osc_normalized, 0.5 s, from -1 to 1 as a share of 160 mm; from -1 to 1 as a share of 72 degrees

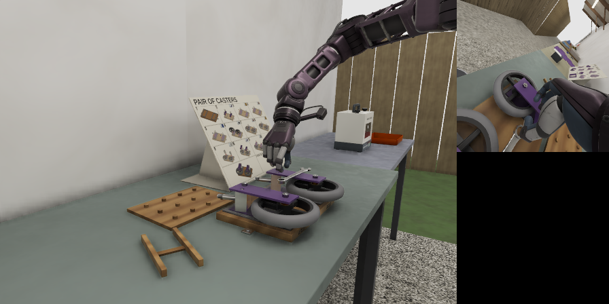R 392 -211 111, -1 1 -100, 32 95 0, 19, tips 14 17 90, 14 61 92, 5 37 63, -8 34 55, -18 33 50. Base. Camera 428 514 307, 13 -97 -21, -99 -13 1

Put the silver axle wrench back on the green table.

[-0.078, -0.205, 0.004, 0.000, 0.004, -0.441, 0.64, 0.000, 0.020, 0.000, -0.004, -0.021, 0.003, 0.000, 0.000, 0.000, 0.000, 0.000, 0.000, 0.000, 0.000, 0.000, 0.000, 0.000, 0.000]
